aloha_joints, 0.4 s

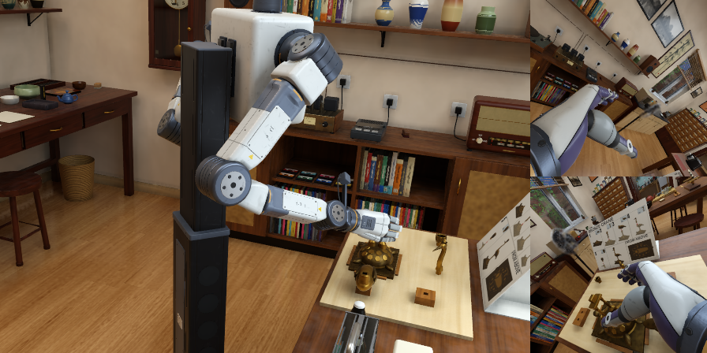R joints -47 8 0 116 -27 2 107, 334 -201 182, 65 64 -42, 70 -71 0, 83, tips 16 -2 126, 21 96 125, 4 96 126, -12 96 121, -28 96 106. L joints -29 12 86 131 102 -67 43, 265 491 533, 79 -59 -14, -60 -80 -4, 96, tips 15 12 123, 21 -106 124, 4 -106 125, -13 -107 122, -28 -104 102. Torso joints 885. Base. Camera -566 -1277 782, 42 84 -34, 90 -43 6
[-0.511, 0.214, 1.495, 2.281, 1.785, -1.178, 0.751, 1.00, 0.015, 0.012, 0.123, 0.021, -0.106, 0.124, 0.004, -0.106, 0.125, -0.013, -0.107, 0.122, -0.028, -0.104, 0.102, -0.818, 0.143, -0.002, 2.032, -0.465, 0.027, 1.861, 0.87, 0.016, -0.002, 0.126, 0.021, 0.096, 0.125, 0.004, 0.096, 0.126, -0.012, 0.096, 0.121, -0.028, 0.096, 0.106, 0.885, 0.000, 0.000, 0.000]

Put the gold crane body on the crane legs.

[-0.511, 0.212, 1.494, 2.280, 1.785, -1.178, 0.747, 1.00, 0.015, 0.012, 0.123, 0.021, -0.106, 0.124, 0.004, -0.106, 0.125, -0.013, -0.107, 0.122, -0.028, -0.104, 0.102, -0.868, 0.197, -0.058, 2.162, -0.572, -0.312, 1.773, 0.86, 0.015, -0.002, 0.125, 0.021, 0.096, 0.125, 0.004, 0.096, 0.125, -0.012, 0.096, 0.121, -0.028, 0.097, 0.106, 0.886, 0.000, 0.000, 0.000]
